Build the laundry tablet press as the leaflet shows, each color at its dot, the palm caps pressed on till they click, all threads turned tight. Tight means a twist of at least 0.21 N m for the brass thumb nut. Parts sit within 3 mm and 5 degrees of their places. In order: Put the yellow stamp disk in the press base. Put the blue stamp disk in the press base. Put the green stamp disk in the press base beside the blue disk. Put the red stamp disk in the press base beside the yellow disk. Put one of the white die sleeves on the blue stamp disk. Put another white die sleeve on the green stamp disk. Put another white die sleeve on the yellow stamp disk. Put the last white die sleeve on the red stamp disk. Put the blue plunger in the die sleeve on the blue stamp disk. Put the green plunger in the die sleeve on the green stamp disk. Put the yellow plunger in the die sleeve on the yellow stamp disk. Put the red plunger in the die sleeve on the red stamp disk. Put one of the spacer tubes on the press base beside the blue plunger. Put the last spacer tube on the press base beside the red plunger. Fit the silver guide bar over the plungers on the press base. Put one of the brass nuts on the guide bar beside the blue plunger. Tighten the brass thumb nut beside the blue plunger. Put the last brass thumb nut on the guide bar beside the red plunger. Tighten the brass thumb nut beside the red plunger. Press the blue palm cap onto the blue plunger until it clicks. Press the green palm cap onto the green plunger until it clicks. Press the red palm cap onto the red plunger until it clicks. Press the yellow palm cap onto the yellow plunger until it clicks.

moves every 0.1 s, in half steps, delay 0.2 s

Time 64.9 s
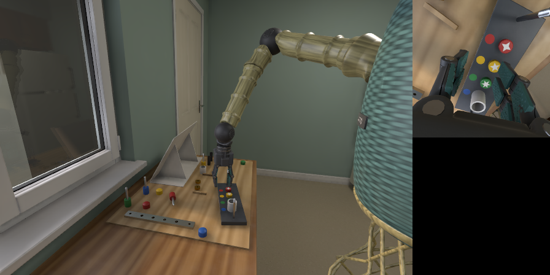C516 R516612467500600500599500515053e577459509

R465500600502484501500e530524520
R464500602502484501500e528524519
R465502600500484500500e522532518
R464502602500484500500e516536516
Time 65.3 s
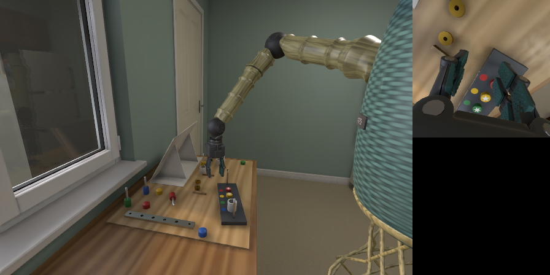C516 R507612492500600500596500527053e584464514

R465504600502486501500e511536512
R465508600502486501500e508540510
R466512595502488501500e498542506
R468518589502490501500e487542501
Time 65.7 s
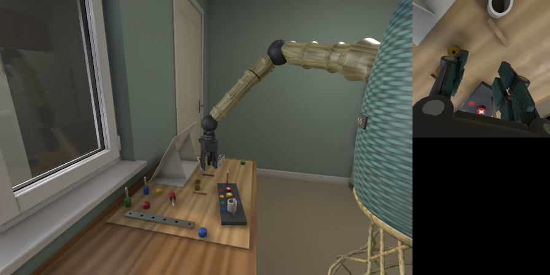C516 R501613511500600499593500536053e587473517

R474524572e486544500
R485524543
R492518519
R497508505
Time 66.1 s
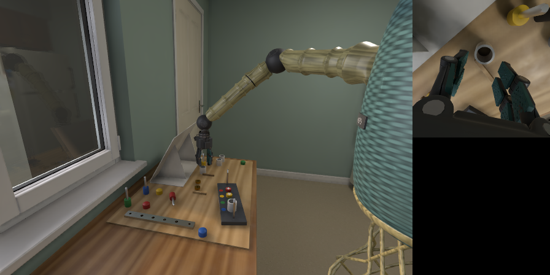C516 R495618529500600499591500541053e585481517

hold
hold
R499500497
hold
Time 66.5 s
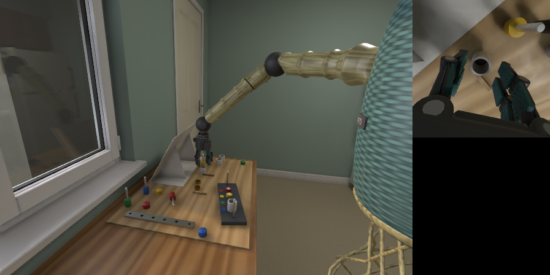C516 R494619530500600500591500541053e584482517

hold
R501498496
hold
R499498497
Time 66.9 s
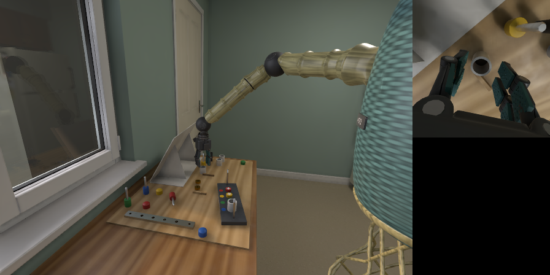C516 R494619530500600500591500541053e584482517

hold
hold
R501506498
R501516498
R501530498501498498500
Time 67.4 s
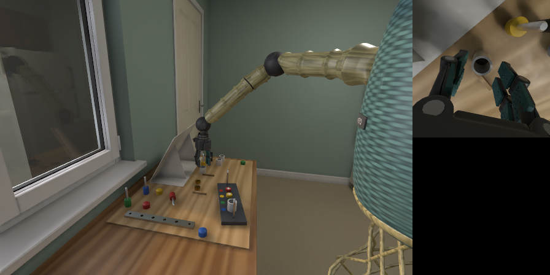C516 R494619530500600500591500541053e584482516

R500538500
R500532500
R499520497
hold
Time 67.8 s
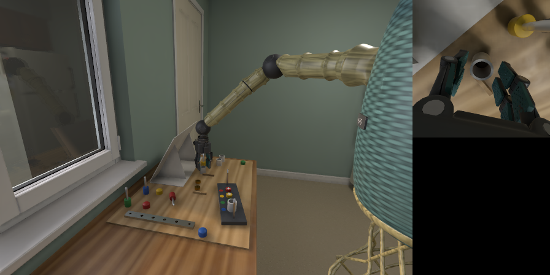C516 R494626530501600500591499542053e581487515

R501500498
R500498500
R500500500500500500460
R500500500500500500460
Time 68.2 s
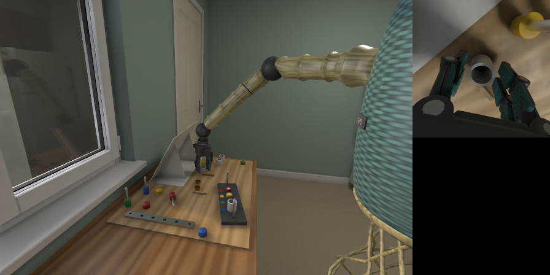C516 R494628530501600500591499542053e581487515

R498498499500500500460
R501498498500500500464
hold
hold
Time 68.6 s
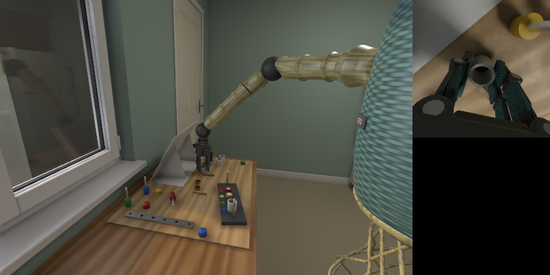C516 R494628530501600500591500542036e581488515

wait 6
R500498500
hold
hold
hold
R501486496
R501470488
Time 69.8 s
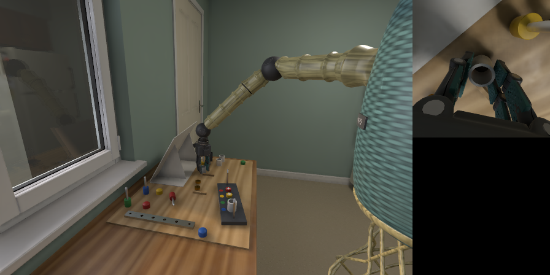C516 R494628530500600500591500542036e581488515

R501454464e512464504
R500448437500502500500e507454500
R500456412500508500500e497450493
R501472396500514500500e485454487
